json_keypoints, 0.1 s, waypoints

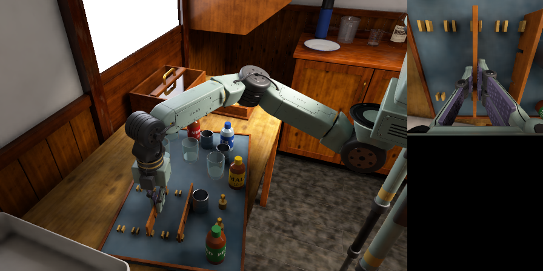R 650 409 48, 0 0 -100, -91 -41 0, 5. Base. Camera 251 775 665, 45 -67 -59, -83 -55 -1
{"arm": {"points": [650.2, 409.3, 168.1, 661.5, 414.5, 48.1, 638.5, 404.2, 48.2]}, "base": [0.0, 0.0, 0.000]}

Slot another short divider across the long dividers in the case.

{"arm": {"points": [657.9, 368.8, 224.2, 666.9, 372.9, 104.2, 648.7, 364.6, 104.2]}}
